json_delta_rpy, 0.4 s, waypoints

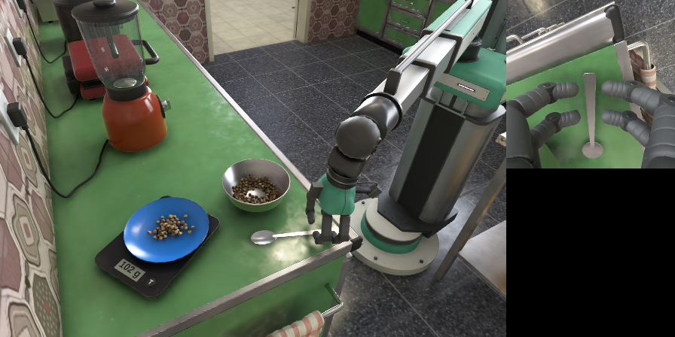R 849 249 11, 12 -6 -99, 45 89 0, 22, tips 18 -19 131, 18 19 131, -18 20 131, -18 -20 131. Camera 1241 569 598, -42 -63 -65, -83 56 0

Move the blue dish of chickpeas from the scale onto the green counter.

{"arm": {"position": {"x": 0.1, "y": -0.1, "z": 101.8}, "grip": 0.17, "thumb": {"thumb_x": 0.0, "thumb_y": -0.5, "thumb_z": -0.6}, "index": {"index_x": 0.0, "index_y": 0.2, "index_z": -0.5}, "middle": {"middle_x": 0.0, "middle_y": -0.3, "middle_z": 0.2}, "ring": {"ring_x": 0.0, "ring_y": 0.2, "ring_z": -0.1}}}
